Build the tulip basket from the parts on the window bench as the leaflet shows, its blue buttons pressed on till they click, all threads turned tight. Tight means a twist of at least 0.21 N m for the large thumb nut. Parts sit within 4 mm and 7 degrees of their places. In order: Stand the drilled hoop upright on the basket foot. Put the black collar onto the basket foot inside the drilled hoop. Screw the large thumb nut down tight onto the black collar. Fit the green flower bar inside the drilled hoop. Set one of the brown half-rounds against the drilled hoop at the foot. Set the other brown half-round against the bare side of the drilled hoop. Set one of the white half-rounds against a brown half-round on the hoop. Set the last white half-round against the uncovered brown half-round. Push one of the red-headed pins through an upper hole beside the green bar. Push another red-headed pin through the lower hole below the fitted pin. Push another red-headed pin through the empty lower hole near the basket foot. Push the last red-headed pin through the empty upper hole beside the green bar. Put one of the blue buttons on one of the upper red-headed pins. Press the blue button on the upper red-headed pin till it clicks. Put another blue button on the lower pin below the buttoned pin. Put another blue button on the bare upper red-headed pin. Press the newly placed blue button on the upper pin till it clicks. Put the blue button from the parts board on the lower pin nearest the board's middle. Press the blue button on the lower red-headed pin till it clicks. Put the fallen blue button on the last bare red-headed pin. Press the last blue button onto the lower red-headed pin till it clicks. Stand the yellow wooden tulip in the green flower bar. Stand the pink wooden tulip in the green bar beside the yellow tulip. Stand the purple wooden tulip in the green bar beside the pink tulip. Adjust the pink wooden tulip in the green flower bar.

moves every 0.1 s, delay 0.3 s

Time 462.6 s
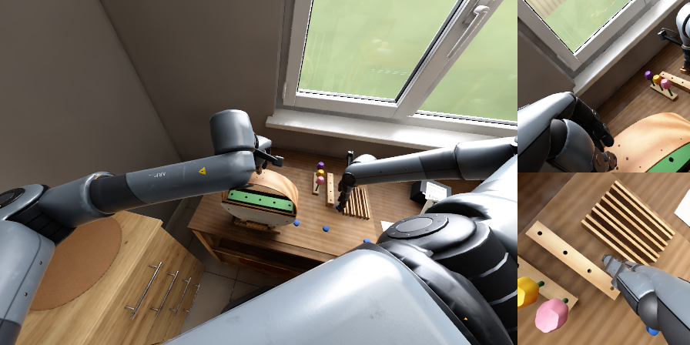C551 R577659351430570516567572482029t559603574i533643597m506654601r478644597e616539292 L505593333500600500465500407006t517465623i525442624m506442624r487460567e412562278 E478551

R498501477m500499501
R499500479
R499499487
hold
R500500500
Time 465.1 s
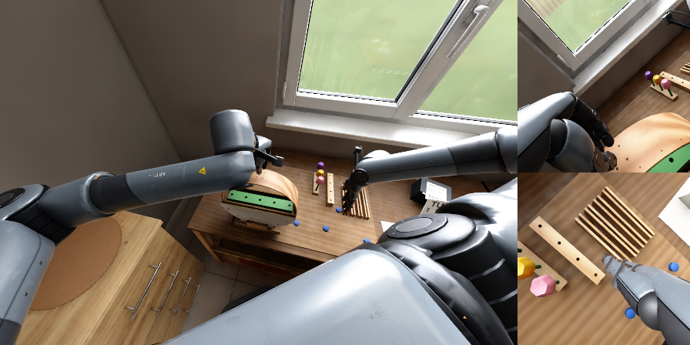C551 R576646346426567511566575490028t559603574i533643597m506653602r478644597e615527286 L505593333500600500465500407006t517465623i525442624m506442624r487460567e411562278 E478551

hold
hold
hold
hold
hold
R501501499
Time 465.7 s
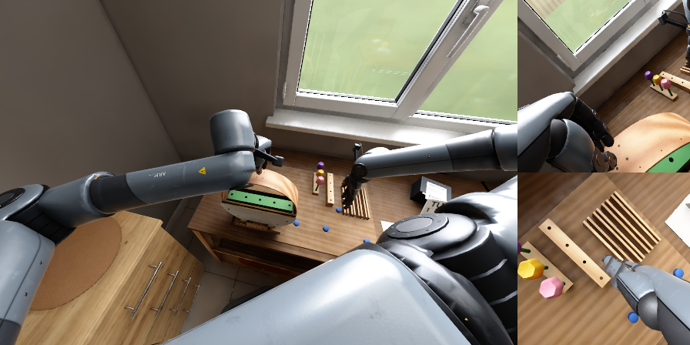C551 R576646347426567510566575491028t559603574i533643597m506653602r478644597e615527287 L505593333500600500465500407006t517465623i525442624m506442624r487460567e411562278 E478551

hold
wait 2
R499515499
R499528499
R500528500
R500520500
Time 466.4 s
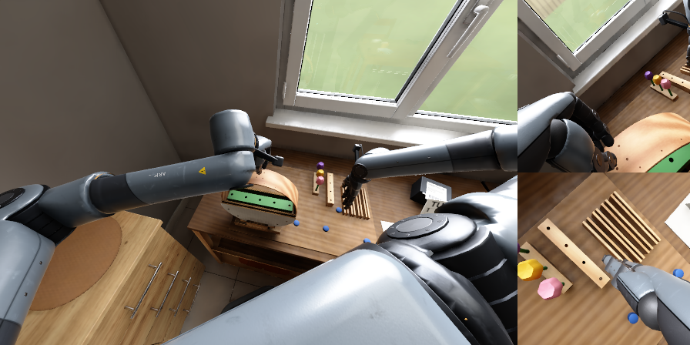C551 R577648347426567510566575491028t559603574i533643597m506653602r478644597e616529288 L505593333500600500465500407006t517465623i525442624m506442624r487460567e412562278 E478551

R498513498
R497509495
R495505488
R493503480
R496502476
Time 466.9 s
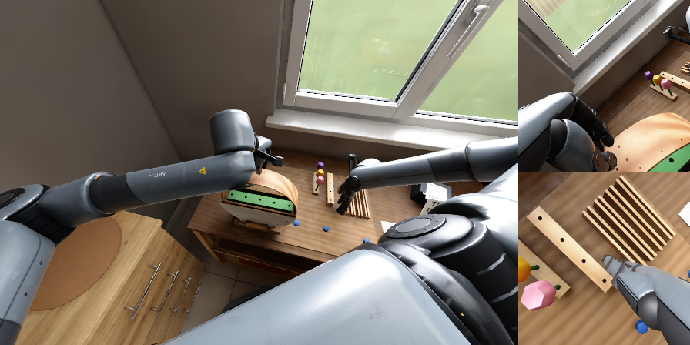C551 R576658346426567510566575492028t559603574i533643597m506653602r478644597e616537291 L505593333500600500465500407006t517465623i525442624m506442624r487460567e411562278 E478551

R500502476
R500502484
hold
hold
hold
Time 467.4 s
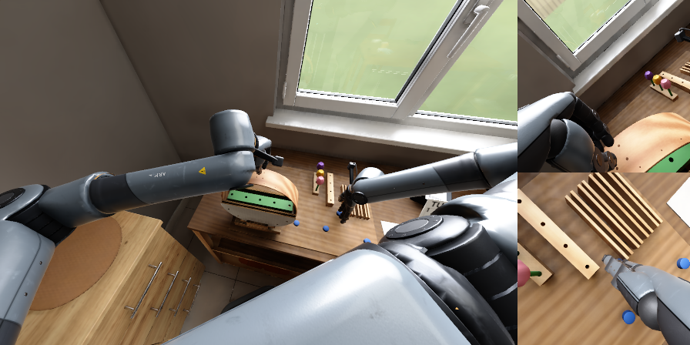C551 R574659336426567510566574491029t559603574i533643597m506653601r478644597e616534288 L505593333500600500465500407006t517465623i525442624m506442624r487460567e411562278 E478551

hold
hold
R500488499
R500476499
R500471500
R499473500
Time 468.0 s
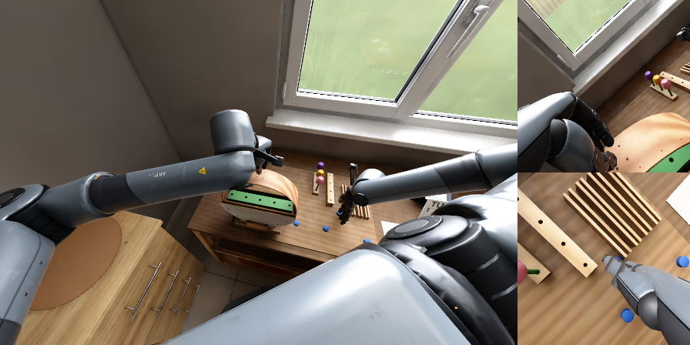C551 R574659336426566510566575491029t559603574i533643597m506653601r478644597e616532288 L505593333500600500465500407006t517465623i525442624m506442624r487460567e411562278 E478551

R499483500
R500495500
hold
hold
R500500506499499499500
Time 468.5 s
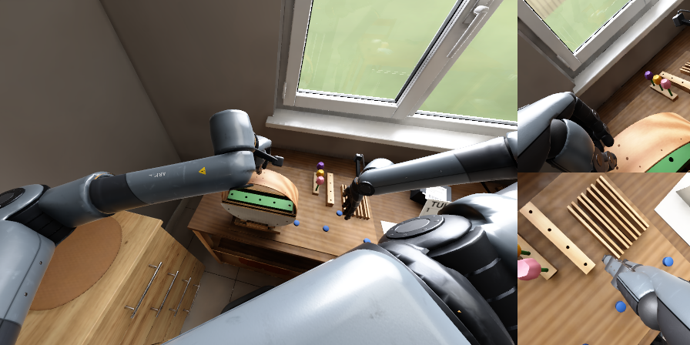C551 R574647336426567510566575491028t559603574i533643597m506653602r478644597e615523284 L505593333500600500465500407006t517465623i525442624m506442624r487460567e412562279 E478551

R501499512499498497500
R501499515500498496500
R500500514500498497500
R500501509500499498500
hold
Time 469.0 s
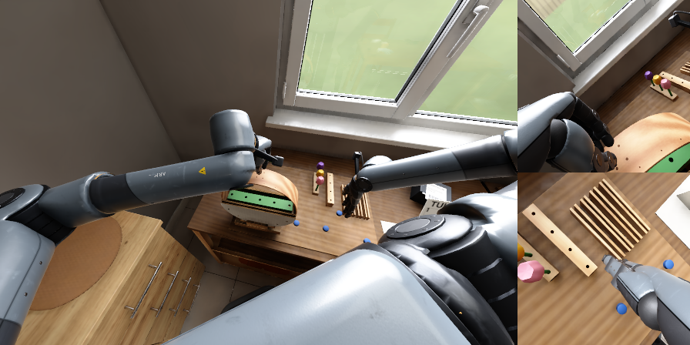C551 R575647339428569508568573492028t559603574i533643597m506653602r478644597e615525286 L505593333500600500465500407006t517465623i525442624m506442624r487460567e412562278 E478551

hold
hold
hold
hold
R500513499
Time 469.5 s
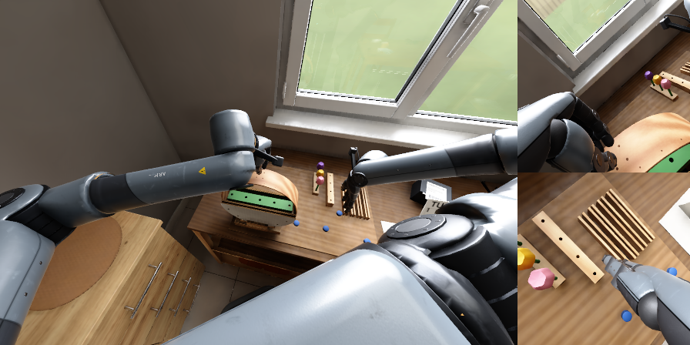C551 R575647342429570507570571493028t559603574i533643597m506653602r478644597e615527286 L505593333500600500465500407006t517465623i525442624m506442624r487460567e411562278 E478551

R500525499
R500526499500499500500
R501520500
R501514500
R499510499
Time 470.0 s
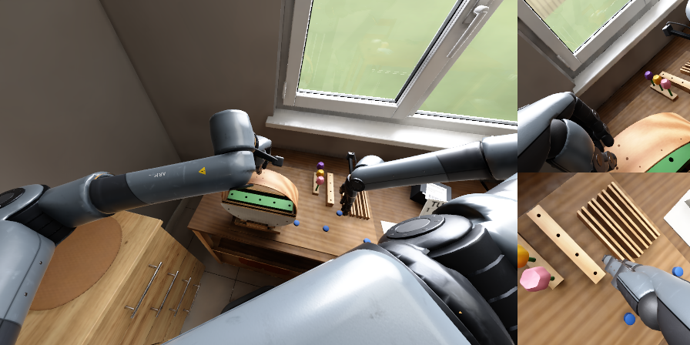C551 R575655342429570506570571493028t559603574i533643597m506653602r478644597e616533289 L505593333500600500465500407006t517465623i525442624m506442624r487460567e411562278 E478551

R497506495
R495503490
R496503484
R498502481
R500502486
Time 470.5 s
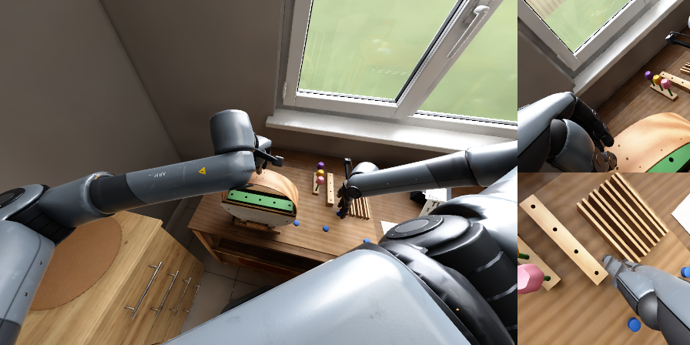C551 R574660340430571506571570494029t559603574i533643597m506653601r478644597e617537290 L505593333500600500465500407006t517465623i525442624m506442624r487460567e412562278 E478551

hold
R500500499
hold
hold
R500491500
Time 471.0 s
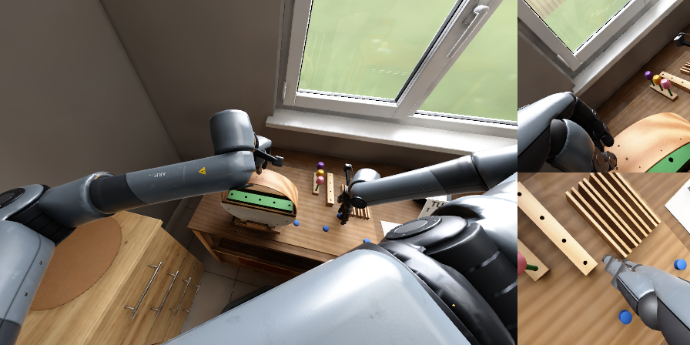C551 R573660335429571506570571493029t559603574i533643597m506653601r478644597e617535288 L505593333500600500465500407006t517465623i525442624m506442624r487460567e411562278 E478551

R500480500
R500473500
R500472500
R499480500
hold
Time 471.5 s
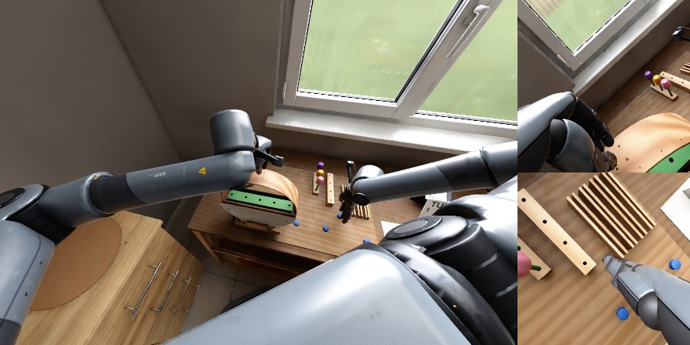C551 R574653335429571506570571493028t559603574i533643597m506653602r478644597e616529286 L505593333500600500465500407006t517465623i525442624m506442624r487460567e411562278 E478551

hold
hold
R492504500498498498500 L500499500500501500500
R482507500497495495500
R475509501496493492500 L500498500500501500500
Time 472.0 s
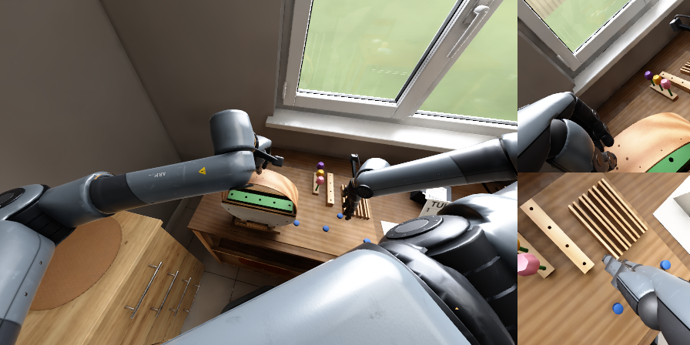C551 R573648335429570506570571493029t559603574i533643597m506653602r478644597e615525285 L505593333500600500465500407006t517465623i525442624m506442624r487460567e411562278 E478551

R472510501495492491500 L501497500500501501500
R474510501495493492500e497525518 L501497500500501501500
R480508501497494494500e495520516 L501498500
R489504501 L501498500499501500500
R497502499499499499500
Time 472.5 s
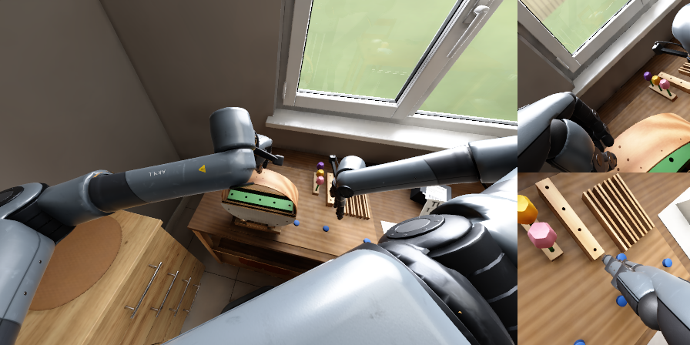C551 R562654334439579492580561497028t559603574i533643597m506653602r478644597e615537292 L505592333499600500463500407006t517465623i525442624m506442624r487460567e412562279 E478551

hold
hold
B500500499
B500500491
B500500477
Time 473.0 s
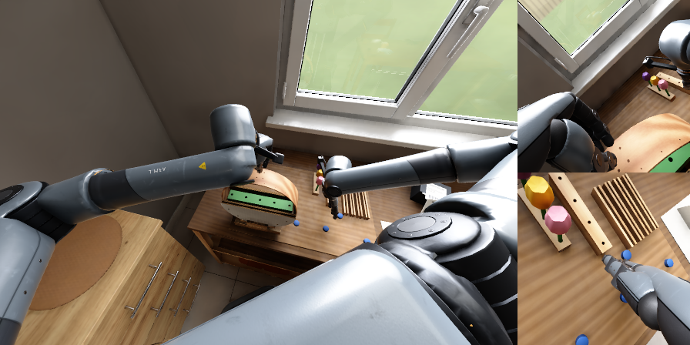C551 R559655335442581489581558499028t559603574i533643597m506653602r478644597e614540294 L505591333499600499462499408006t517465623i525442624m506442624r487460567e412561279 E478551

B500500459
R502500499 L503500499 B500500445
B500500436
L502500500 B500500432
B500500431
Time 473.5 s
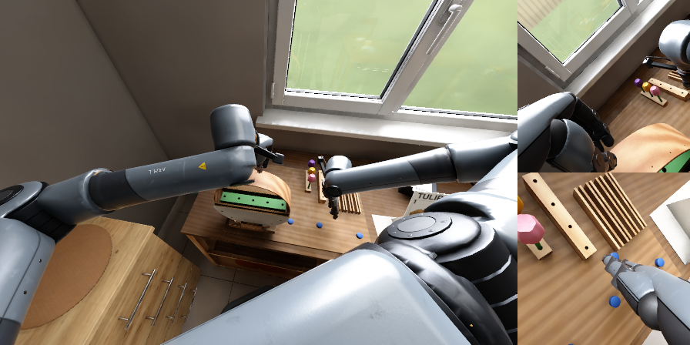C551 R559655335442581489581558499028t559603574i533643597m506653602r478644597e615540294 L506591333499600499462499408006t517465623i525442624m506442624r487460567e413561279 E478551

B500500435
B499500442
B499500454
B500500468
L498500499 B500500485
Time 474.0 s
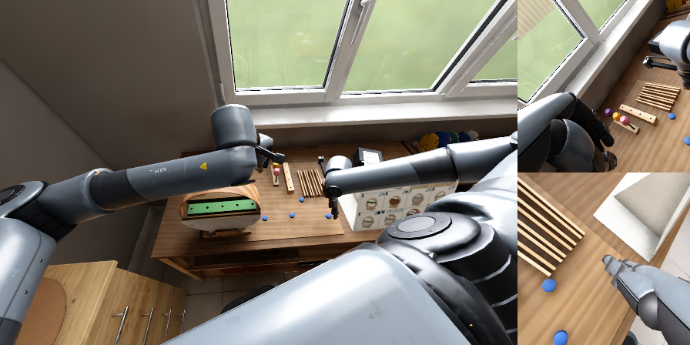C551 R559655335442581489581558498028t559603574i533643597m506653602r478644597e614540294 L506591333499600499462499408006t517465623i525442624m506442624r487460567e412561279 E478551

R497500501
L497500500
hold
hold
L501500500
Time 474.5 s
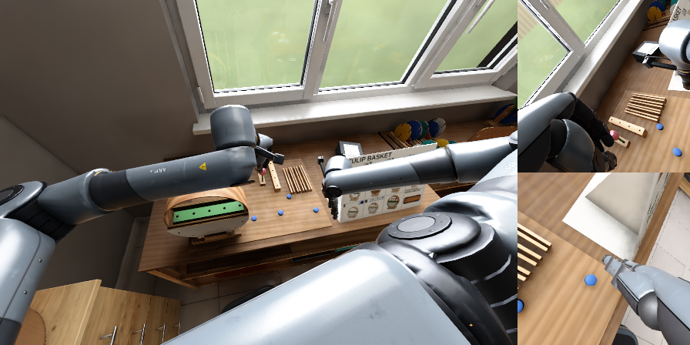C551 R559655335442581489581558499028t559603574i533643597m506653602r478644597e615540294 L506591333499600499462499408006t517465623i525442624m506442624r487460567e412561279 E478551

hold
hold
hold
Lt507497500i501493502m500498501
Lt530485495i503471502m500484505r500501510
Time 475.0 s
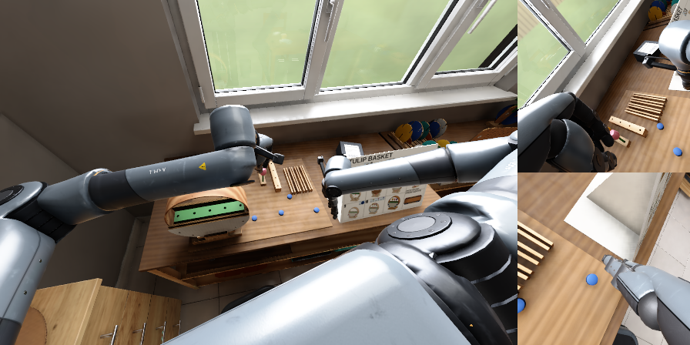C551 R559655335442581489581558499028t559603574i533643597m506653602r478644597e614540294 L505591333499600499462499408006t517465623i525442624m506442624r487460567e412561279 E478551

Lt546469482i506437490m500444503r499485539
Lt541455467i507432477m500420485r496440551
Lt515450459i505452475m500429473r491400519
Lt494461468i503478483
Lt492481483i501493493
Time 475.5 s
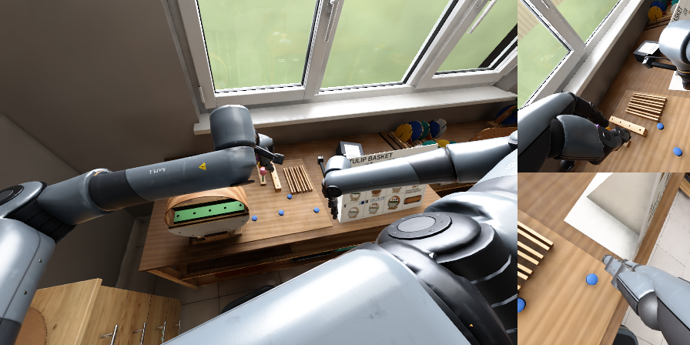C551 R559655335442581489581558499028t559603574i533643597m506653602r478644597e614540294 L505591333499600499462499408034t565436607i530382617m506388628r486444609e412561279 E478551

Lt492494496i499504504m500500499
Lt496508507i497529521m500531518r501512508
Lt491522512i493561527m500576515r505554517
Lt482536511i492579516m500596479r508589491
Lt470544501i494558503m500570452r506579459
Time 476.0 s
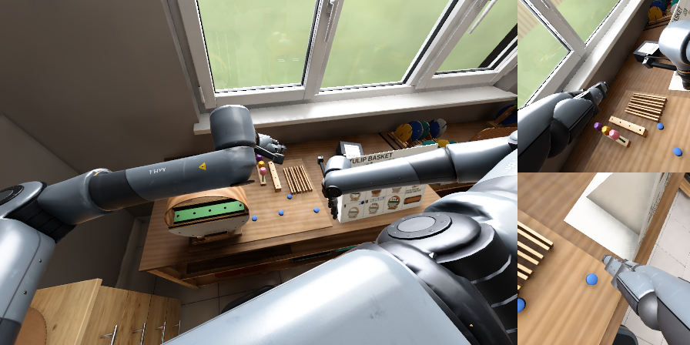C551 R559655335442581489581558499028t559603574i533643597m506653602r478644597e614540294 L505591333499600499462499408020t560401578i532370609m506359612r479364605e412561279 E478551

Lt473534495r503541454
Lt482522493m500505481
Lt489510495i500498500r500502492
Lt492505496i501491503r500500494
R495497503498501500500 Lt492504496i501488505
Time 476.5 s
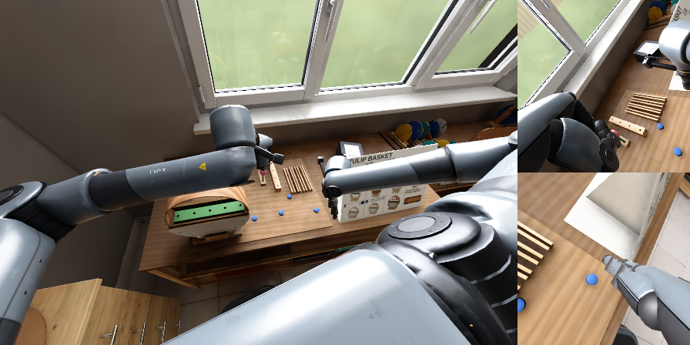C551 R559655335442581489581558499028t559603574i533643597m506653602r478644597e614540294 L505591333499600499462499408000t535450586i523460621m506456576r487460573e412561279 E478551

R487493508496503499500 Lt493504496
R479489512493506499500 Li501486506
R474487515491507499500 Lt494505496
R474487515491506499500 Lt494505495
R478489513492505499500 Lt494506496
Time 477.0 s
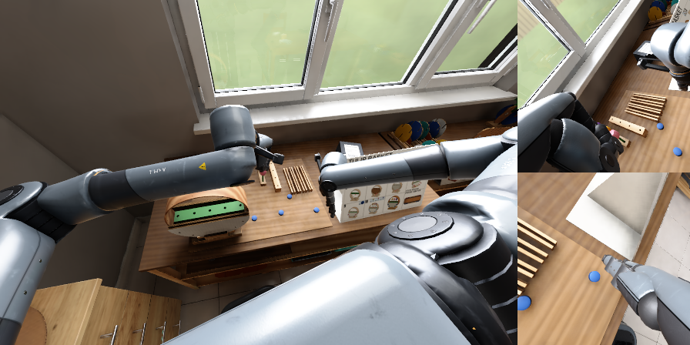C551 R554652338442581487582557491028t559603574i533643597m506653602r478644597e613543298 L505591333499600499462499408000t535452586i523465619m506456575r487460567e412561279 E478551

R486493508 Lt495506495i501484506
R495497502499501500500 Lt495507496
Lt495507495i501484506
R501500500500500500500 Lt496508496i501482507
hold
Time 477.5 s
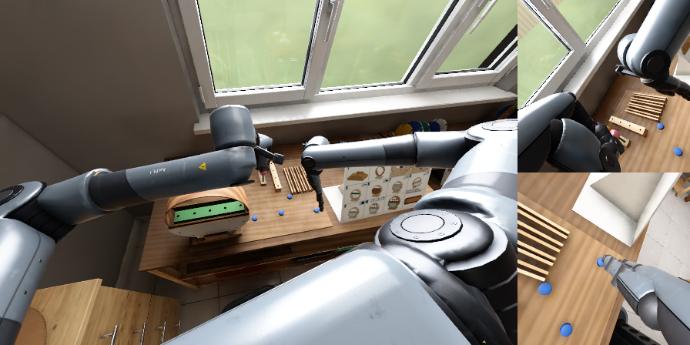C551 R545648343442580483581554478028t559603574i533643597m506653602r478644597e608548304 L505591333499600499462499408000t535454585i522465618m506456575r487460567e412561279 E478551

Lt494506495
Rt506497501i500497503m500497503 Lt494505497
Rt520476514i498488512m500472519r501487512
Rt518447533i497475521m500421517r506442523 Lt496505496
Rt492421545i497469522m500401479r508406498
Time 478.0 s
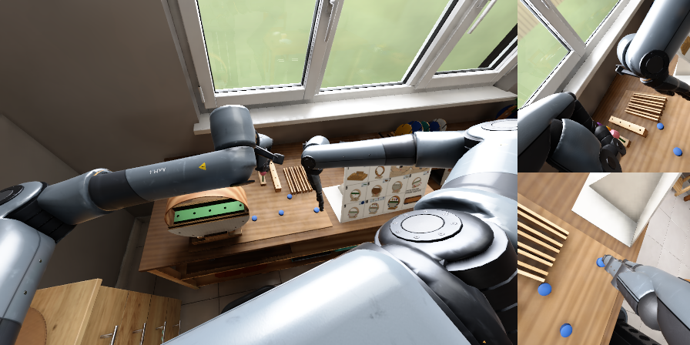C551 R545648343442580483581554478028t560602575i533642597m506652602r478644597e608548304 L505591333499600499462499408000t536456585i522465618m506456575r487460567e412561279 E478551

Rt447411535i497475515m500429456r507416457 Lt494505495
Rt442434516m500472462r503457449
Rt463464501 Lt495505496
Rt487485497m500498493
Rt493499500i500498501r500500497
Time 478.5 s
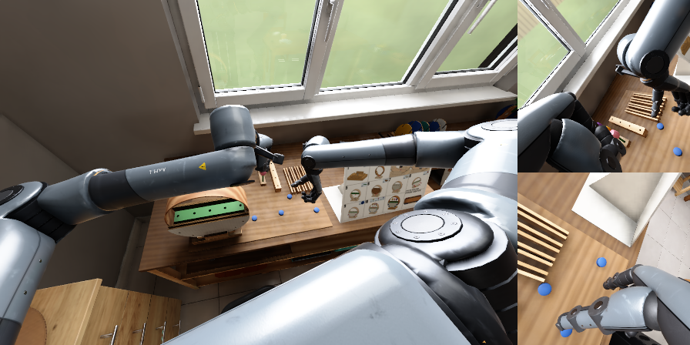C551 R545648343442580483581554478058t535502625i529607623m506546582r487541576e608548304 L505591333499600499462499408000t536456585i522465618m506456575r487460567e412561279 E478551

R499501501501500498500t494508501i499493502r500500499 L500499501t494504496
R499503503502499496500t496510501i499489501 L499499503499500501500t494505495
R499505504502499495500t499512500i499489500 L499498505498500501500t495505496
R499507505503499494500t500508500i499492498 L500498505497500501500
R499510507503498492500i500492493 L500498506497500501500
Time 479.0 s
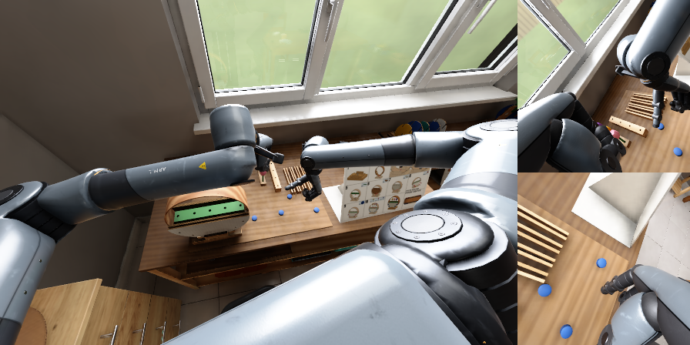C551 R545648344445582484583552480060t517495623i528598626m506544575r487540567e608549305 L505591334498600499462498408000t536456585i522465618m506456575r487460567e412561279 E478551

R499512510503498492500t499502496i499488486 L499497507497500501500t494504496
R497516513504498491500t500507490i499489486 L498497508497500501500t494505495
R496520514504497490500t500511485i499490491 L499497508497499501500t495505496
R496520514504496489500t501510487i500497497 L499497509497499502500t495505495
R496519512504497488500t500510492i500497499 L499496510496500502500t496505495
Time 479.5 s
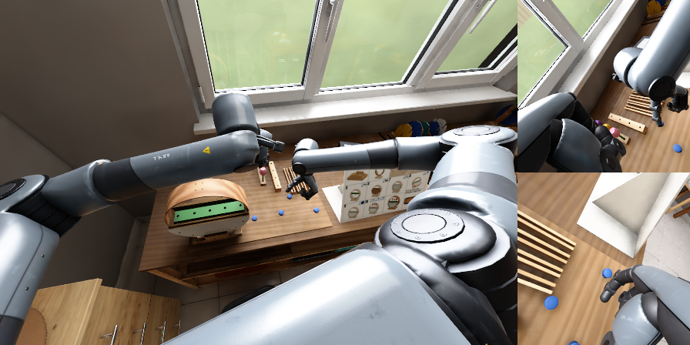C551 R544655349457589487590541485038t517507621i527578612m506544575r487540567e603557309 L505590337496600493462492408000t536456585i522465618m506456575r487460567e415559281 E478551

R496517510505498488500t500499501i500498499 L499496510496500501500t494504496
R495514507506498488500t500503500i499492498m500500498r500500498 L499496509496499501500t494505495
R495511505506499488500i500498500m500500499r500499500 L499496508496499502500t495505495
R496509504505500489500t500503498r500500499 L499496508496500502500
R497508504505500490500t500500499i500502501m500500501r500500501 L500496508497500501500t496505496
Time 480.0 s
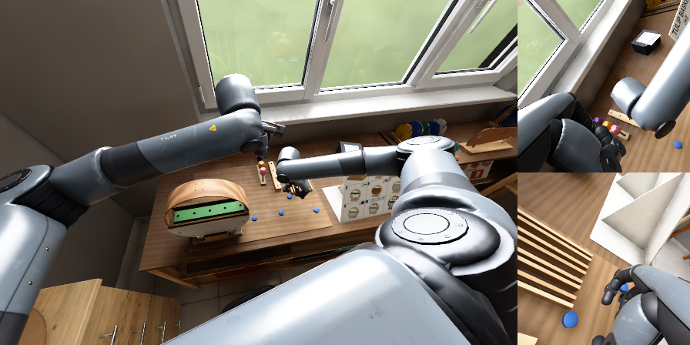C551 R543665355478597493597521493024t517517610i526571608m506544575r487540566e592568316 L504588342493599486463484408000t536456584i522465618m506456575r487460567e419556284 E478551

R497507503505500491500t500501499i500499500e486515502 L499497507497499501500t494505495
R497506502504500492500t500506498i499494498m500500498r500500499e490521496 L498497506498499501500
R498505501504500493500t500510497i499490496m500500497r500500497e493523492 L499497505498500501500t495505495
R499505501503500494500t500500501i500502501m500500501r500500501e494520492 L499498505498500501500
R500505501503500495500m500500502r500500502e493516494 L499498505498500501500t494505495
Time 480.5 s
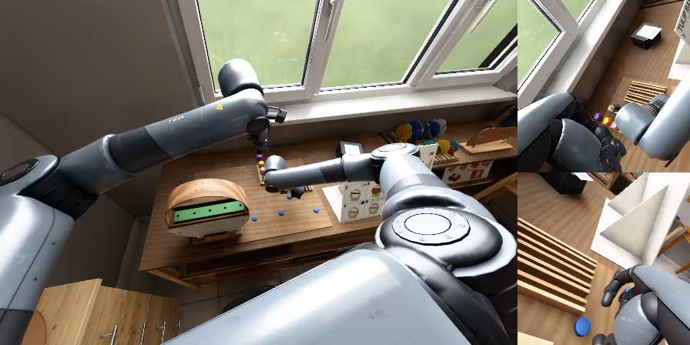C551 R542669357496600501600504494019t518521607i526569608m506544574r487540566e583576317 L504586346491597479465477409000t536456584i522465618m506456575r487460567e423553286 E478551

R500504500r500500502e496510496 Lt494504496
Rt500498500 Lt494505495
Lt495505495
hold
Lt494504496
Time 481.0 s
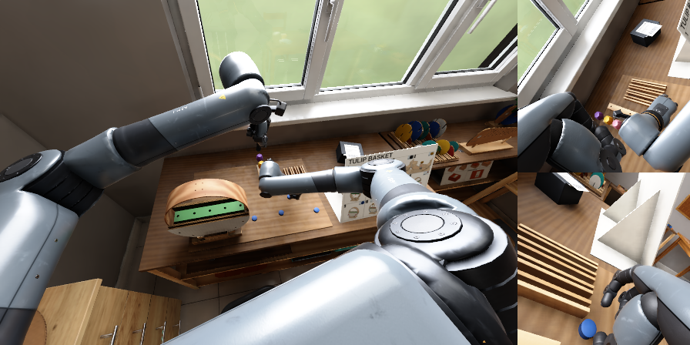C551 R542671358503600505600497494019t518522608i526571609m506544575r487540567e581583314 L503585347490597477465474410000t536456584i522465618m506456575r487460567e425552287 E478551

Lt494505495
Lt495505495
Lt495504496
Lt495505495
Lt494505495
Lt494504496
R499500500 L499499500t496503497i501489504
Lt498501498i500496501
Lt498500498i500499500
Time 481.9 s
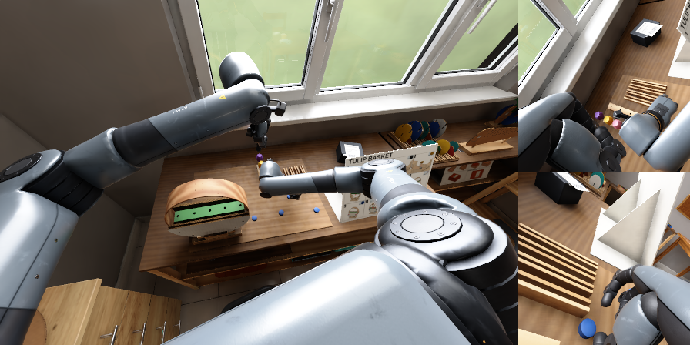C551 R542671358503600506600497494019t518522607i526571609m506544575r487540567e581583314 L503585348490597477465475410000t532459581i523454623m506456575r487460567e425552287 E478551

Lt497499498
Li500499500
R501502500 Li500497501
R503511501500501499500 L500500500
R504518502
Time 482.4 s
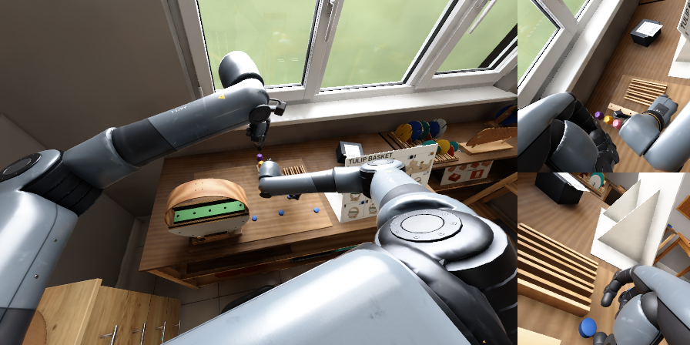C551 R541671358503600506600497494019t518522607i526571609m506544575r487540567e581583314 L503585348490597477465475410000t528459582i523454624m506456575r487460567e425551287 E478551

R503518502 Lt499499498i500498501
R501514501 Lt499499499i500499500
R500511500 Lt498498498
R500509500 Lt498498499
R500505500 Li500501500
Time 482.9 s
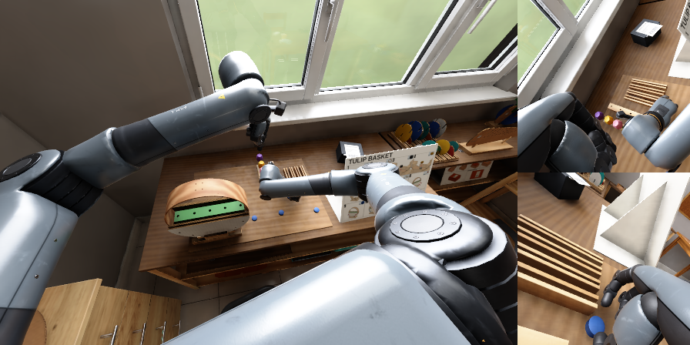C551 R543678359504600505600496494019t518522607i526571609m506544575r487540567e578587313 L503585348490597477465475410000t527458581i524452624m506456575r487460567e425551287 E478551

Li500501500
Lt499499500i500502500
Li500501500
Rt500503501i500496500
Rt500504501i500495500
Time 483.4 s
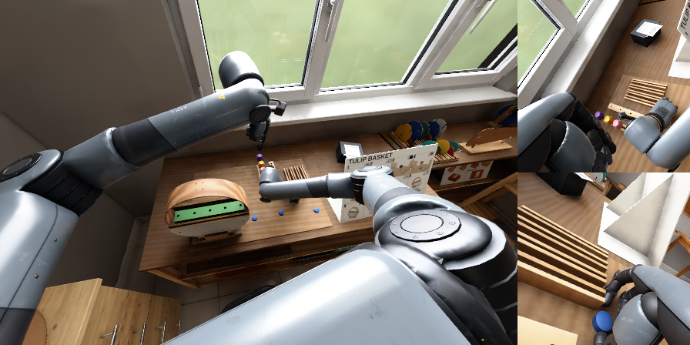C551 R543681359504600506600496494019t517522607i526571609m506544575r487540567e577588313 L503585348490597477465475410000t524456581i524453624m506456575r487460567e425552287 E478551

R501502500500500500500i500495500
Ri500495500
Rt500503501i500495500
Ri500495500
Rt500504500i500495499
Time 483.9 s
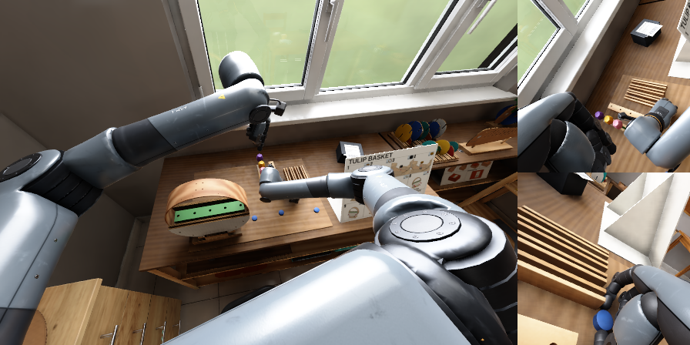C551 R543681359503600506600497494013t517525607i526565609m506544575r487540567e577588313 L503585348490597477465475410000t524456581i524452624m506456575r487460567e425552287 E478551

Rt500501500i500498499r500500499
Rt501503499i500497498m500500497r500500497
hold
R501500499t501504499i500495498m500500497r500500497 L499501500
R501494499m500500497r500500497 L494505500499501500500
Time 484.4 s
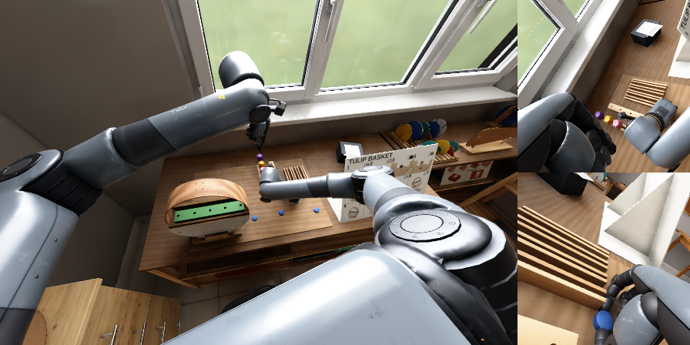C551 R543681359503600506600497494010t517526607i525562609m506544574r487540566e577588313 L503585348490597477465475410000t524456581i524452624m506456575r487460567e425552287 E478551

R500487500 L489508500498502500500
R500482501t500502499m500500497r500500497 L486510499497502499500
R501480499498500501500e509488504 L484512499497502499500
R506476497493501503500m500500497r500501498 L482514499497503499500
R511475493488504507500 L480515500496503499500
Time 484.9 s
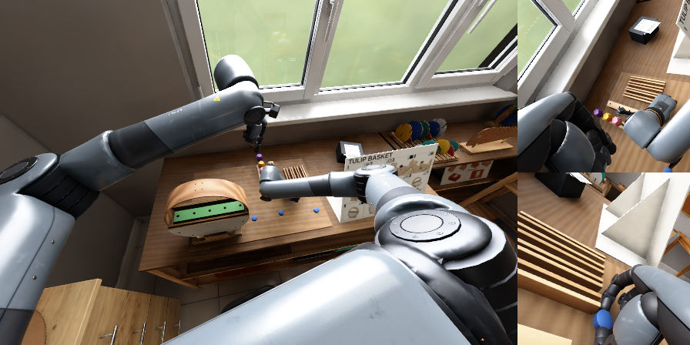C551 R543676359504600506600497494009t517528608i525562609m506544569r487540561e579586313 L499588347489596474463472411000t524456581i524452624m506456575r487460567e422553285 E478551

R515481487484508512500 L479516500496503499500
R515487482482510516500m500500498r500501499 L478518500495504499500
R510492478484513518500 L478518499495504499500
R505495475486516519500 L478518499495504499500
R500498473488518519500e523489485 L478518499495504499500
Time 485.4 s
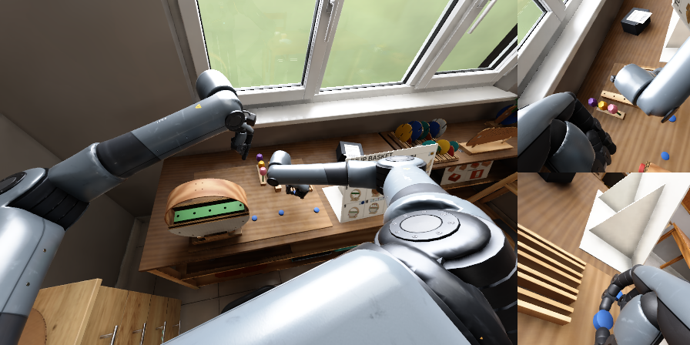C551 R548666353486598484598511483009t517528608i525562609m506544566r487541559e591577312 L488597347489594468457467416000t524456581i524452624m506456575r487460567e416558282 E478551

R495500473490519519500 L477518499495504499500
R490501472492521519500 L477518498495504499500
R487502471493522519500 L478518497495504499500
R483502470495522518500 L478518498495504499500
R479503470496523517500 L478518498495504499500e494503495
